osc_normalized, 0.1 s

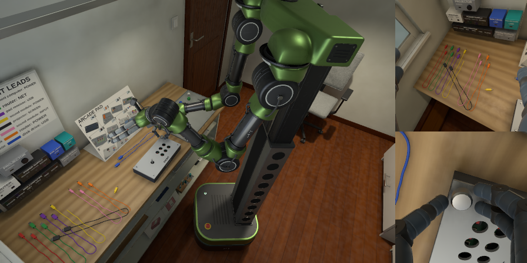R 485 -225 65, 0 0 -100, -99 12 0, 28, tips 0 -23 145, 12 22 147, -12 23 146. L 597 166 522, 85 5 -53, -16 -93 -34, 126, tips 0 75 145, 12 -75 147, -12 -74 146. Base. Camera 372 811 1184, -8 -69 -72, -100 4 7

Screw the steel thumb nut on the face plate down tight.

[0.005, -0.001, 0.002, -0.001, 0.001, -0.028, 0.64, 0.000, 0.029, 0.000, 0.000, -0.029, 0.000, 0.000, -0.021, 0.001, 0.000, 0.000, 0.000, 0.000, 0.000, 0.000, -1.00, 0.000, 0.000, 0.000, 0.000, 0.000, 0.000, 0.000, 0.000, 0.000, 0.000, 0.000, 0.000]
